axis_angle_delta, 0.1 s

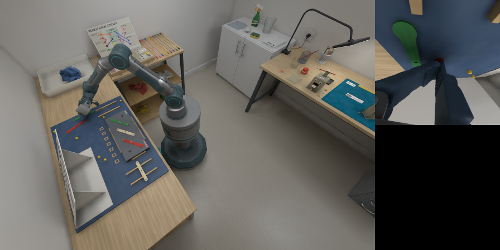R 651 -307 869, 65 17 -74, 7 96 28, 0. Base. Camera 399 710 1778, -31 -47 -83, -82 58 -2

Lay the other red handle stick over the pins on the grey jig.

position: -3.6 -0.2 -0.1; rotation: -0.19 0.97 0.16 0.5
base: 0.0 0.0 0.0
